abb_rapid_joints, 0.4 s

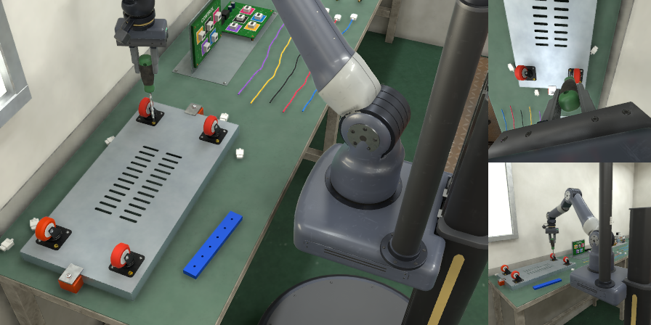R joints 8 47 59 0 74 62, 619 -73 180, 0 0 -100, 94 34 0, 31. Torso joints 582. Base. Camera -57 944 1049, 27 -66 -70, -92 -39 0
MoveAbsJ [7.5,47.4,58.7,0.2,73.9,62.3], vmax, fine, tool0;
g_MoveTo 31.1;
Set_torso [582.2];
Set_base [0.0,0.0,0.0];

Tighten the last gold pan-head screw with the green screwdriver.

MoveAbsJ [7.6,44.4,56.4,0.1,79.3,23.9], vmax, fine, tool0;
g_MoveTo 21.2;
